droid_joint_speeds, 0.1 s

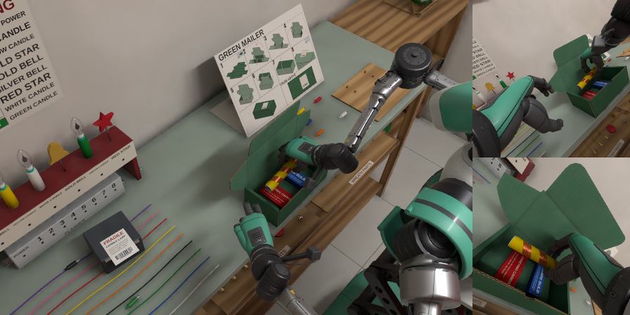R joints 106 3 -105 105 43 -92 102, 473 102 120, 27 -12 -95, 96 5 27, 21, tips 15 29 124, 24 65 126, 6 65 125, -10 43 56, -22 42 51. L joints 118 128 -114 131 -52 35 136, 385 340 170, 38 -43 -82, -79 30 -53, 62, tips 15 -8 124, 24 -85 126, 6 -85 125, -10 -40 66, -21 -39 60. Torso joints 221. Base. Camera 9 809 1142, 45 -46 -76, -72 -69 0

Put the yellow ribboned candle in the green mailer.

[-0.11, 0.02, -0.08, -0.09, -0.03, 0.11, -0.04, 0.93, 0.000, 0.000, 0.000, 0.000, 0.000, 0.000, 0.000, 0.000, 0.000, 0.000, 0.000, 0.000, 0.000, 0.000, 0.000, -0.01, 0.00, 0.01, 0.01, -0.01, -0.01, 0.01, 0.35, 0.000, 0.000, 0.000, 0.000, 0.000, 0.000, 0.000, 0.000, 0.000, 0.000, 0.000, 0.000, 0.000, 0.000, 0.000, 0.000, 0.000, 0.000, 0.00]
